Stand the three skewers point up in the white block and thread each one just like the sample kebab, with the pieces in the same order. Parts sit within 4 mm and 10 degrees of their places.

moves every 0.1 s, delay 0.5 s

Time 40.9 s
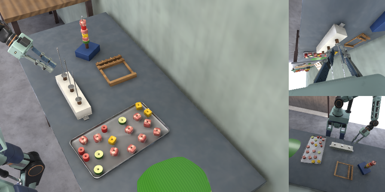C547 R389723507575564484521500598024e309613467

B500499501
B499496505
B497492511
B495488517
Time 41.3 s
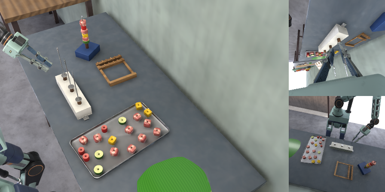C547 R386721506575564484521500598024e308611465

B494483523
B494479528
B493476533
B492473536
B490470540
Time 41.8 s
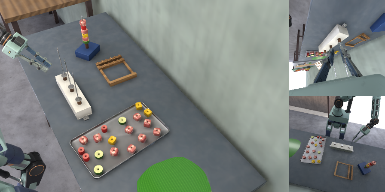C547 R385721505575564485519500598024e308611463

B490468544
B490466547
B489463550
B488463550
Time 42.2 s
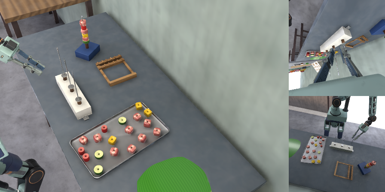C547 R378721499576564491511500599024e305611450

B489463551
B489462551
B489462551
B489464549
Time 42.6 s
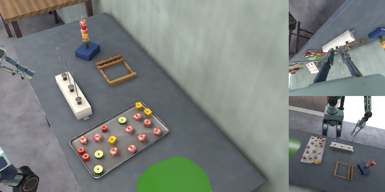C547 R369721488577564502498500600024e303611430

B489464549
B490466545
B491469543
B491472539
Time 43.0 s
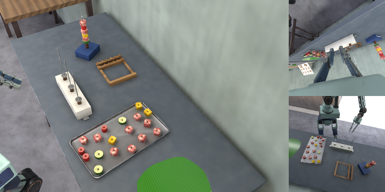C547 R360721474575564514482500598024e304611406

B492475534
B493478530
B494482525
B495485520
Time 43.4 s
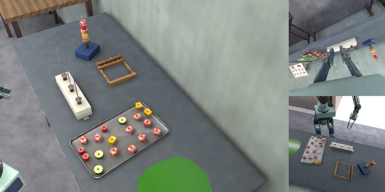C547 R353721459573564525468500595024e308611384

B496489514
B498494509
hold
hold
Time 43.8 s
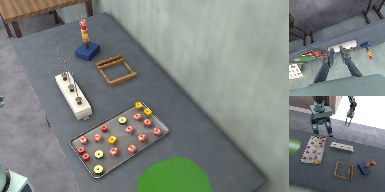C547 R350721449569564533458500591024e313611369

hold
hold
R516502494499503502524
R533504488498507504500
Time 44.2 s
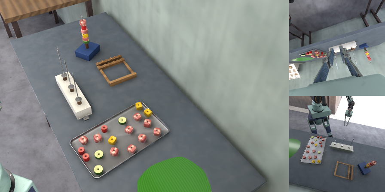C547 R349721443568564536453500588024e316611362

R545505485498510506500
R551506483498511506500
R553506482497511506500
R551506482497511507500
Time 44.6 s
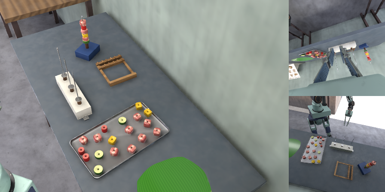C547 R349721444568564536453500588024e316611362

R552506481498511507500
R553506481499511507500
R551505481499511507500
R551505482499511507500
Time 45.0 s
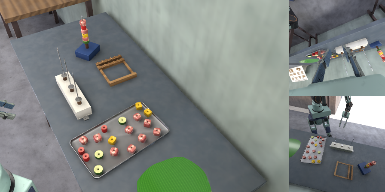C547 R367723438567570525466500594048e321606367

R551506482499511506500
R552506481499511506500
R552506481499511507500
R551506481500511507500
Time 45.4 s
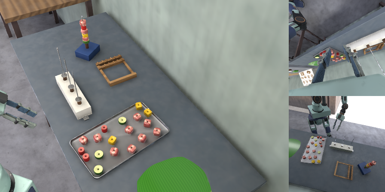C547 R390726430562578512481500598048e331600375

R551506481501511507500
R552506481501511507500
R551506482501511507500
R549506481501511506500
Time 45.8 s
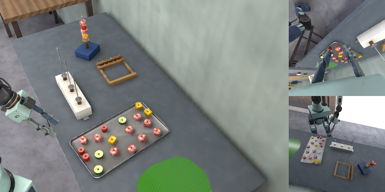C547 R412729422555584501498500600048e344596387

R538505485501508505500
R526503490501506503500
R514501495e520499498
R505501498500501500500e509499498
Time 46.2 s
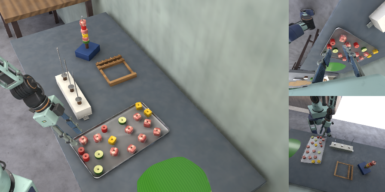C547 R435732415544589493515500599048e367593397

Re502500500
hold
hold
R500500500
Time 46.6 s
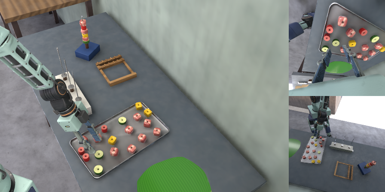C547 R452734409536593489527500596048e389592400

hold
hold
R500512500
R500523499501500501500
